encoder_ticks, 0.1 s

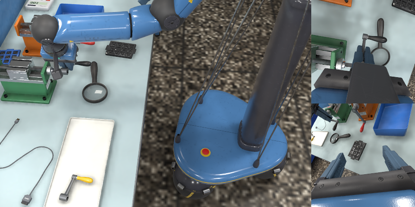R joints -14 -18 115 35 -53 157, 440 -19 945, 55 61 -57, 56 -78 -29, 94. L joints 23 29 64 23 -99 -103, 578 337 902, 6 -39 -92, -99 -14 -1, 8. Torso joints 762. Base. Camera 141 1072 1672, 13 -64 -76, -98 -22 2
1885,1846,3355,2443,1450,3836,94,2312,2376,2781,2306,927,881,8,762,0,0,2048

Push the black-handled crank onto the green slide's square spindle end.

1885,1846,3355,2443,1450,3836,94,2311,2387,2764,2305,933,879,0,762,0,0,2048
